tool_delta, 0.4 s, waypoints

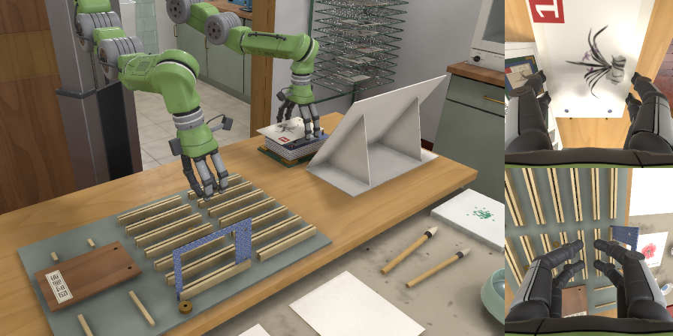R -81 492 784, 24 97 -7, 55 -19 -81, 14, tips 19 -15 146, 18 15 147, -18 15 147, -18 -15 147. L 155 563 1283, 0 100 0, -60 0 80, 119, tips 19 67 147, 18 -68 147, -18 -67 147, -18 67 148. Base. Camera 651, 1 49 87, 100 -2 0

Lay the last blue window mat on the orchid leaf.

R397605504474484492499t500500500i500499500m500500500r500500500 L500500500500500500485t500482503i500527504m500529504r500472504 B500500500
